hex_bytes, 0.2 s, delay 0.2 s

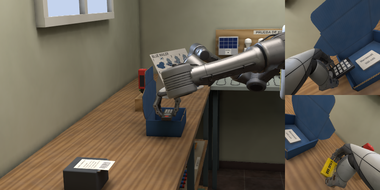R 171 443 2110, 0 100 0, -100 0 -7, 57, tips 13 14 134, 26 87 135, 7 87 135, -11 87 131. L 95 450 1705, -1 100 0, 99 1 -17, 37, tips 14 -24 134, 25 -77 136, 7 -77 135, -11 -77 131. Base. Camera 566, -1 21 98, 100 3 0

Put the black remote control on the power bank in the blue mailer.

800800800800800800976800800800800800800800800800800800800A3C78B7F08037EF810C9F800800800800800800800800800800800800800800800
